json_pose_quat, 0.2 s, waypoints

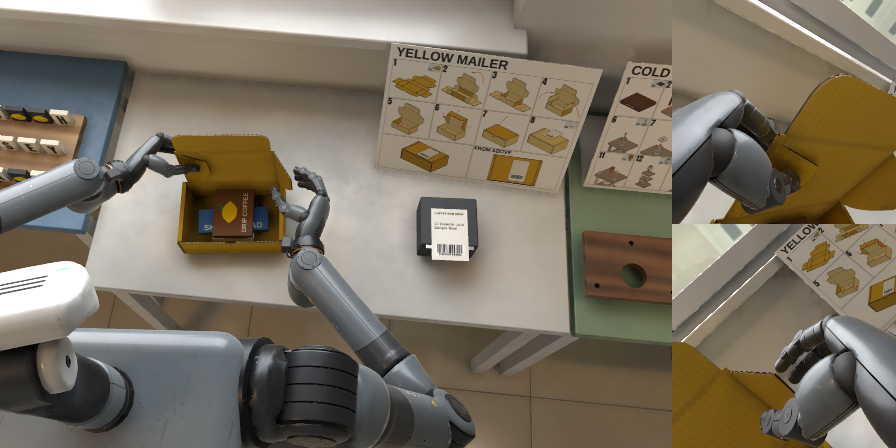R 520 -144 158, 73 64 -22, 66 -75 0, 41, tips 17 18 124, 26 76 124, 6 75 124, -15 75 121. L 566 48 161, -1 -91 -42, -100 1 0, 2, tips 17 -33 122, 24 -51 124, 6 -51 123, -13 -52 119. Base. Camera -21 -242 1298, 37 0 -93, 2 -100 1
{"right": {"position": [0.520, -0.144, 0.158], "rotation": [0.221, -0.730, -0.273, -0.586], "gripper": 0.041, "thumb": [0.017, 0.018, 0.124], "index": [0.026, 0.076, 0.124], "middle": [0.006, 0.075, 0.124], "ring": [-0.015, 0.075, 0.121]}, "left": {"position": [0.566, 0.048, 0.161], "rotation": [0.385, 0.593, -0.598, 0.378], "gripper": 0.002, "thumb": [0.017, -0.033, 0.122], "index": [0.024, -0.051, 0.124], "middle": [0.006, -0.051, 0.123], "ring": [-0.013, -0.052, 0.119]}, "base": [0.000, 0.000, 0.000]}

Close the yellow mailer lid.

{"right": {"position": [0.507, -0.157, 0.158], "rotation": [0.242, -0.722, -0.306, -0.571], "gripper": 0.040, "index": [0.026, 0.075, 0.125], "middle": [0.006, 0.074, 0.124], "ring": [-0.016, 0.075, 0.121]}, "left": {"position": [0.566, 0.048, 0.160], "rotation": [0.383, 0.594, -0.597, 0.378], "gripper": 0.000, "thumb": [0.020, -0.064, 0.108], "index": [0.022, -0.032, 0.114], "middle": [0.006, -0.038, 0.115], "ring": [-0.013, -0.050, 0.119]}}
